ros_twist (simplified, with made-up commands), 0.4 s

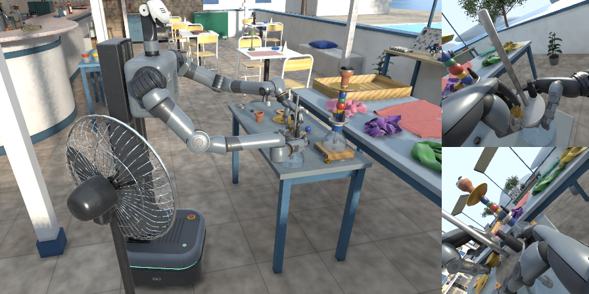R 698 28 846, -6 99 -9, 99 5 -12, 81, tips 16 -6 124, 28 98 124, 6 83 124, -16 87 121. L 689 66 886, -7 -25 -97, -96 27 0, 21, tips 17 -27 123, 25 -65 124, 6 -65 124, -13 -40 66. Base. Camera 456 -1365 1492, -7 89 -45, 100 8 -1

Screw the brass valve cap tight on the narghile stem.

right_twist: {linear: {x: 0.000, y: 0.000, z: 0.000}, angular: {x: 0.00, y: 0.00, z: 0.00}}
right_gripper: {position: 0.065}
right_thumb: {thumb_x: 0.000, thumb_y: 0.000, thumb_z: 0.000}
right_index: {index_x: 0.000, index_y: 0.000, index_z: 0.000}
right_middle: {middle_x: 0.000, middle_y: 0.000, middle_z: 0.000}
right_ring: {ring_x: 0.000, ring_y: 0.000, ring_z: 0.000}
left_twist: {linear: {x: 0.002, y: -0.001, z: -0.004}, angular: {x: 0.01, y: 0.01, z: 1.52}}
left_gripper: {position: 0.029}
left_thumb: {thumb_x: -0.001, thumb_y: 0.013, thumb_z: 0.001}
left_index: {index_x: 0.001, index_y: -0.012, index_z: 0.001}
left_middle: {middle_x: 0.000, middle_y: -0.010, middle_z: 0.001}
left_ring: {ring_x: 0.000, ring_y: 0.000, ring_z: 0.000}
cmd_vel: {linear: {x: 0.000, y: 0.000}, angular: {z: 0.000}}
